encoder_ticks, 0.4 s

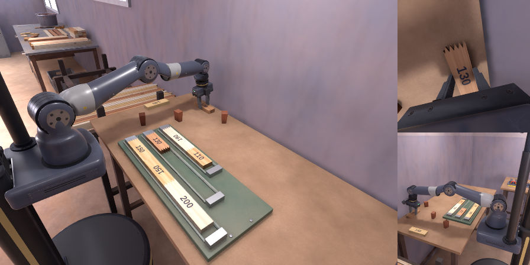R joints -8 84 10 -1 78 -84, 775 101 24, 13 0 -99, 99 5 13, 45. Torso joints 526. Base. Camera 45 -805 590, 51 66 -54, 80 -60 2
1952,3001,2166,2034,2940,1087,45,526,0,0,2048

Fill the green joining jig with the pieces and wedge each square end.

1952,2984,2174,2034,2950,1089,35,526,0,0,2048
